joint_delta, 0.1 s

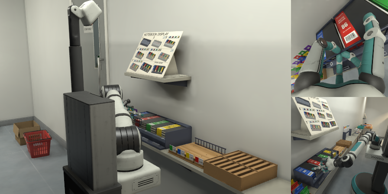R joints -72 61 52 -70 64 -74, 510 684 121, 89 1 -46, -46 2 -89, 6, tips 0 -9 132, 89 -29 146, 7 9 132, -7 10 132, -89 -29 145. Torso joints 559. Base. Camera -527 -1050 637, 54 82 -19, 83 -55 -2

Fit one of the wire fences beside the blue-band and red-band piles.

R501505497499498502494t500503498i500500500m498497497r503497497l499500500
